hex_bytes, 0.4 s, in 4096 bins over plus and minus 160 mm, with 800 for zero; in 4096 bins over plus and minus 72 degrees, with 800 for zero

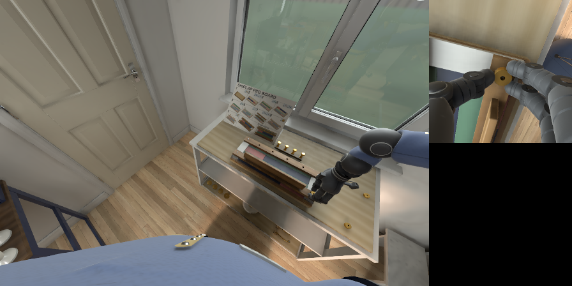R 481 686 265, -1 100 0, -44 0 -90, 14, tips 0 -19 176, 15 17 178, -15 17 177. Base. Camera 1517, 0 76 65, 100 1 0

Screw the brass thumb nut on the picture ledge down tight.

8208148028057F6C9AFFB8007F180A80081480D80081980F800800800
